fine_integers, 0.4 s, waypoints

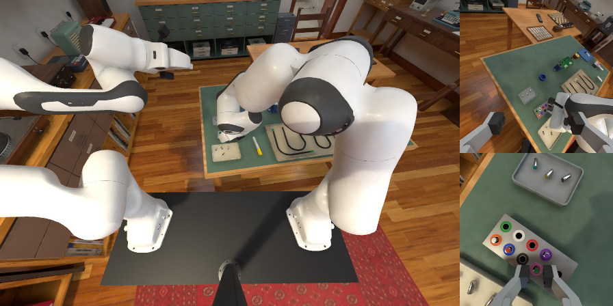R 466 -22 39, 41 30 -86, 59 -81 0, 17. L 510 184 383, 61 -58 -55, -49 -81 32, 80. Camera -94 -1 701, 54 -1 -84, -1 -100 0
46607,-2216,3908,-27441,-8935,-7474,1679,51042,18370,38327,23442,-4403,10803,8000

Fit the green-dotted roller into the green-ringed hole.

46672,-2275,3170,-27394,-8988,-7494,1679,51042,18342,38330,23442,-4403,10802,8000
